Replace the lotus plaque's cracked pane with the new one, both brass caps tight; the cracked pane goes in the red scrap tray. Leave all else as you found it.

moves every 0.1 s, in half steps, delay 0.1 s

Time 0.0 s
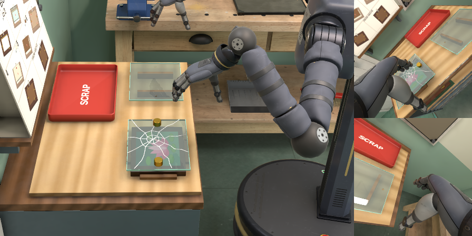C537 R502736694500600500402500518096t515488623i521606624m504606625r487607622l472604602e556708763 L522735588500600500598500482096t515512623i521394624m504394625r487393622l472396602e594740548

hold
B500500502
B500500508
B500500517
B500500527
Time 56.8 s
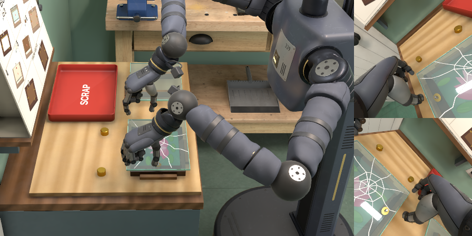C537 R484757602500600500402500479033t515512624i515577625m506544574r490540566l479539559e507688686 L487757542500600500600500502034t515489624i515424625m506456573r490460566l479461559e576735501

R555500516500528500500i500502500m500500501r500500501 L555498489498496499500t500497500m500500501r500500501l500500501
R538500513500520500500l500500501 L538500490
R522500509501512498500i500502500 L523500494501498498500t500498500
Rr500500499
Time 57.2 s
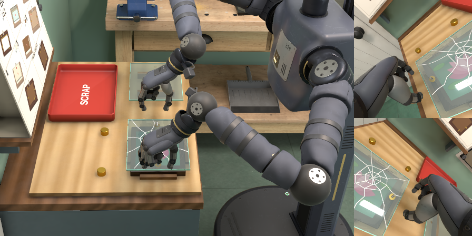C537 R492757605499600499400499495032t515514624i515579625m506543575r490540567l479539560e508685683 L496757539500600500600500505033t515486624i515421625m506456574r490460567l478461560e584733498

hold
R500500500
hold
R501504498 L500504500
R502516496 L502514501
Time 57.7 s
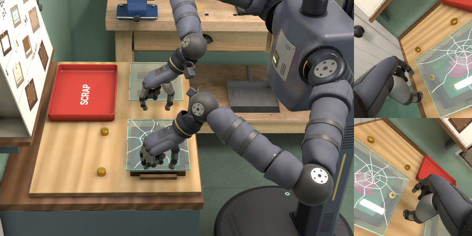C537 R493757605500600500400500495032t515514624i515579625m506543575r490540566l478539560e508685683 L496757539500600500600500505032t515486625i515421625m506456574r490460567l478461560e585733498

R502526496 L501526503e508500497
R502528496 L500528504
R501524494 L500524504
R501518489 L499518511
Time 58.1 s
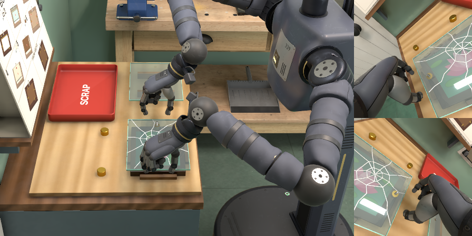C537 R493762604500600500400500495032t515514624i515579625m506543575r490540566l478539560e507688681 L496762540500600500600500505032t515486625i515421625m506456574r490460567l478461560e586734498

R500510487 L499510515
R501504485 L498504517
R501500485 L499500515
hold
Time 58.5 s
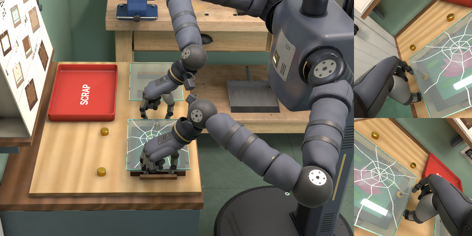C537 R493764601500600500400500495032t514514624i515579625m506543575r490540566l478539560e507689678 L496764543500600500600500505032t513486624i515421625m506456574r490460567l478461560e584735498

L501500507
Rt503500500 Lt503500500
Lt504500500
R502498496t504500500i502500500 L501498507
R502492496 L501492507t505500500
R502484496t505500500 L499486506i502501500
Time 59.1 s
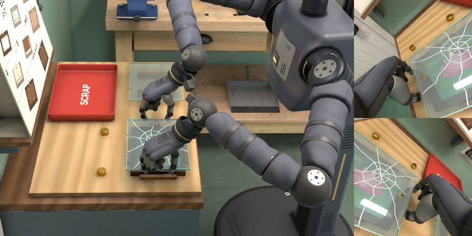C537 R493764601500600500400500495032t513514624i514580625m506543575r490540566l478539560e507689678 L496763543500600500600500506032t513485624i514420625m506456574r490460567l478461560e584735499

R502478496i502499501 L499480506t505501500
R501476498 L500478509t506501500
R496476503t505500501 L495478515t506500500
R487476513 L485478526i502500500
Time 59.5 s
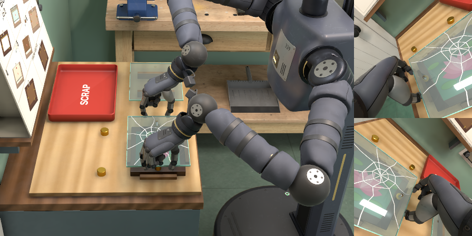C537 R492760601500600500400500495033t514514624i515579626m506543575r490540566l478539560e507687679 L495760543500600500600500505032t513486624i515421625m506456574r490460567l478461560e582734499

R470476532t506500501 L469478545
R454478551t506500500 L452478563t507500500
R440484566 L440484579t507500501
R430490577i502499500 L430492590
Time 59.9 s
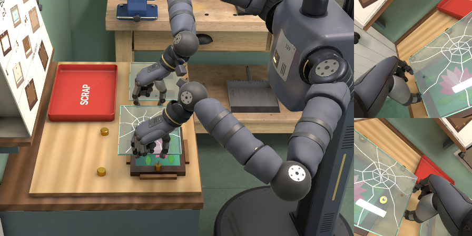C537 R483756612500600500400500495033t514514625i515579626m506543575r490540566l478539560e508686691 L486756554500600500600500505032t514486624i515421625m506456574r490460567l478461560e569736506

R428494580i502499499 L426496595
R427496582 L425496596t507499500
R427496582t506501500 L426496597
R427496582e520508564 L426498597e425488583
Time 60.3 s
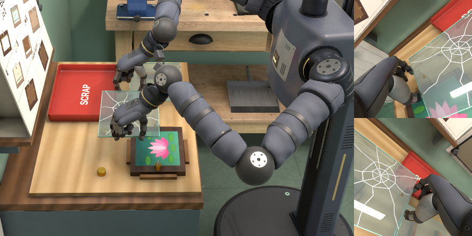C537 R468756630500600500400501495032t514514624i515579625m506543575r490540566l478539560e511688708 L471756572501600499600499505032t514486625i515421625m506456574r490460567l478461560e550736521

R425498583e519508556 L425498596i501500501e430484586
R426496581t507500500 L425496596e434478592
R427496582 L426496599
R427498582 L426496597
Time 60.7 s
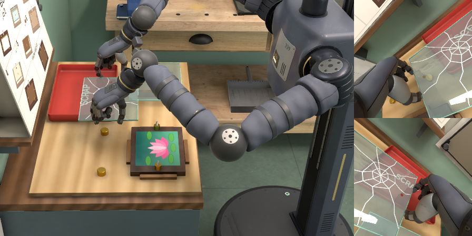C537 R452756648501600500400501495032t515514624i516579625m506543575r490540566l478539560e514691720 L455756590501600499600499505032t515486624i515421626m506456574r490460567l478461560e536732540

R428498580i501500501 L427498596
R434498574 L433498589
R442498562 L443500579t507499500i501500499
R455500549i500499500 L454502564e478462583
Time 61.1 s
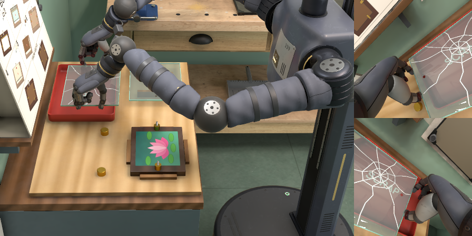C537 R438756665501600500400501495033t515514624i516580626m506543575r490540566l478539560e516694725 L441756607501600499600499505032t515486624i515421626m506456574r490460567l478461560e528726561

R470500529 L469500547e487464556
R484498514t506501500 L483498529e495478533
R496498500 L494498517i501501500
hold
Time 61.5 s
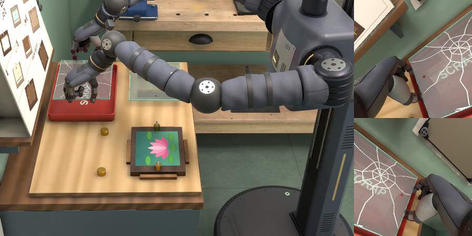C537 R433757671500600500400500495032t515514624i515579626m506543575r490540566l478539560e517696726 L436757612501600499600499505032t515485624i516420625m506456574r490460567l478461560e527721569

Lt507500500
R502496492
R500500491 L501500507i500501501
R501510489 L502510505e499498497
R502524487i501499499 L502524505e499496493
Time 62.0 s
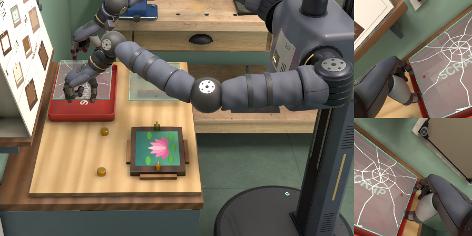C537 R433758671500600500400500495032t515514624i515579626m506543575r490540566l478539560e516696726 L436758612500600499600500505032t515486624i515421626m506456574r490460567l478461560e527721569

R502534487 L502534505e499498493
R501538489 L501538507e499500497
R502534492 L503534508i500500499
R502526492 L503526508e501500498
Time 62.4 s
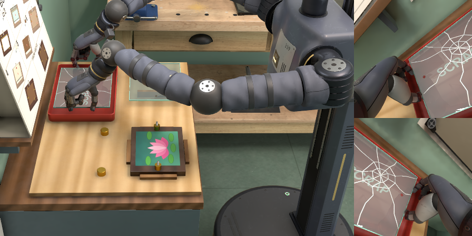C537 R433766670500600500400500495032t515514624i515579625m506543575r490540566l478539560e515699725 L436766612500600499600500505032t515486624i515421626m506456574r490460567l478461560e527722567

R502518492 L502518510e499492502
R503510495i500500501 L501510507t507499500e499492502
R502502501 L502504501i501499500
R501498507 L504498493
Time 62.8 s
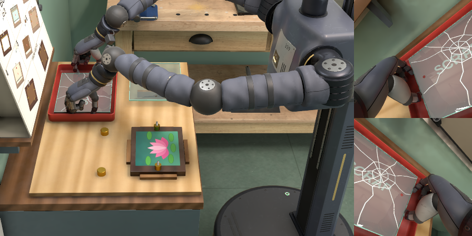C537 R433769671500600500400500495032t516514624i515579625m506543575r490540566l478539560e515701725 L436769611500600499600500505032t516486624i515421625m506456574r490460567l478461560e527721566

R501498512 L502498487
R501498512 L502498487t503499500
Rt501500500 L502498492500498500500t500499500
Rt496500500 Lt495500500i499500500
